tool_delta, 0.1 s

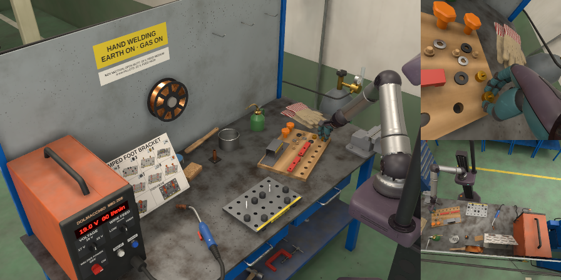R 534 1299 1865, -1 100 4, -29 -4 96, 15, tips 16 32 123, 23 62 125, 6 63 125, -10 40 60, -21 40 54. Base. Camera 1332, -3 57 82, 100 5 0

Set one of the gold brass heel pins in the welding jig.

R500500500500500500485t502521492i498489496m500489496r500501497l500501497
